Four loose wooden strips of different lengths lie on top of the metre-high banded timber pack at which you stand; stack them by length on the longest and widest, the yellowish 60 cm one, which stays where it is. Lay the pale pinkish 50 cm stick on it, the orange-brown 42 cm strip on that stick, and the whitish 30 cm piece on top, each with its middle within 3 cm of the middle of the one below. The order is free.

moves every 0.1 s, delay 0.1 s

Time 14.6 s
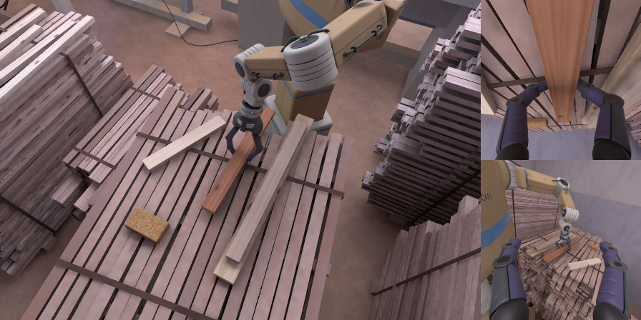C559 R498632493523507403405482476126t500426646i500574647e500641613 L498706383482592465589500454038t500530645i500475646e534609374

L515464484
L521471477
L526479471
L530488468
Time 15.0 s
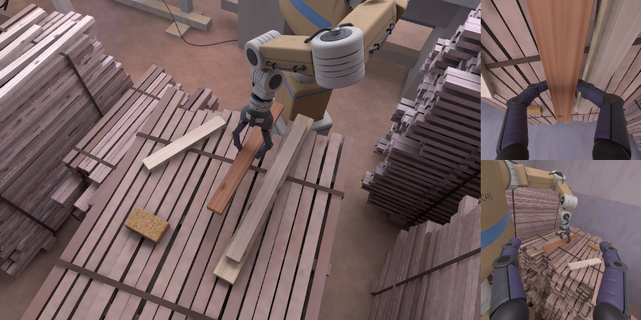C559 R498632493523507403405482476126t500426646i500574647e500641613 L505693375482592465589500454038t500530645i500475646e545600367

L530495467
L528501470
L525505473
L518506482
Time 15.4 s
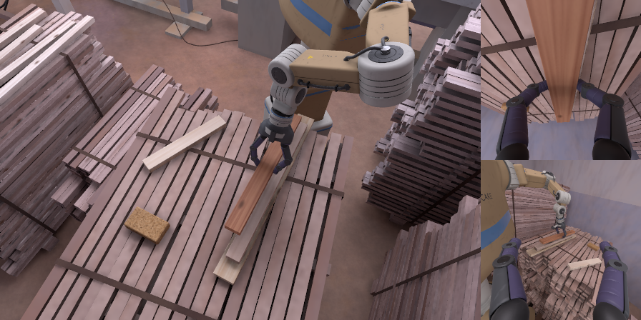C559 R498632493523507403405482476126t500426646i500574647e500641613 L517692361482592466589500454038t500530645i500476646e564601358

L510505490
hold
L502499500
hold
